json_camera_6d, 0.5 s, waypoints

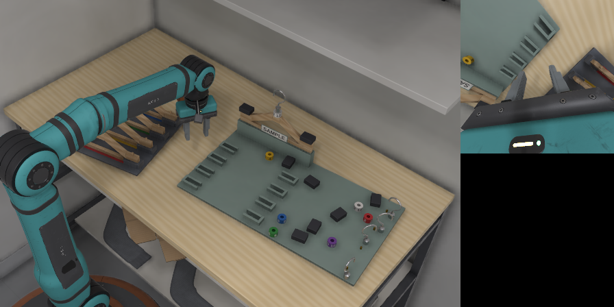R -101 -60 1822, -3 71 70, -94 22 -26, 47. Camera 1376, 3 -72 -69
{"arm": {"position": [-0.101, -0.060, 1.822], "rotation": [0.340, 0.668, -0.662, -0.940, 0.216, -0.265], "gripper": 0.047}}

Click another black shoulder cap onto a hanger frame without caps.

{"arm": {"position": [0.103, -0.004, 1.774], "rotation": [0.009, 0.697, -0.717, -0.999, -0.016, -0.028], "gripper": 0.047}}
